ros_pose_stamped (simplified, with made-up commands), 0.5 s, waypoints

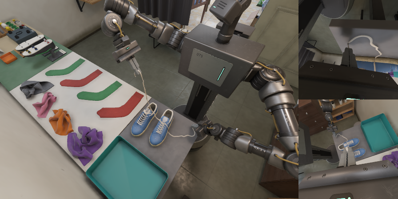R 465 -204 474, 6 61 -79, 100 -8 0, 1. L 310 100 38, -12 -63 -77, 98 -19 0, 0. Base. Camera 767 147 920, -41 -39 -83, -65 76 -4
right_pose: {position: {x: 0.4645, y: -0.2037, z: 0.4741}, orientation: {x: -0.696, y: -0.641, z: -0.240, w: 0.217}}
right_gripper: {position: 0.0014}
left_pose: {position: {x: 0.3099, y: 0.1003, z: 0.0376}, orientation: {x: 0.725, y: 0.598, z: -0.263, w: 0.219}}
left_gripper: {position: 0.0000}
base: {forward: 0.0000, left: 0.0000, turn_left: 0.000}

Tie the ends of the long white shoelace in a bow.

right_pose: {position: {x: 0.4544, y: -0.1499, z: 0.4944}, orientation: {x: -0.705, y: -0.636, z: -0.234, w: 0.210}}
right_gripper: {position: 0.0001}
left_pose: {position: {x: 0.3036, y: 0.0947, z: 0.0269}, orientation: {x: 0.725, y: 0.598, z: -0.263, w: 0.219}}
left_gripper: {position: 0.0140}
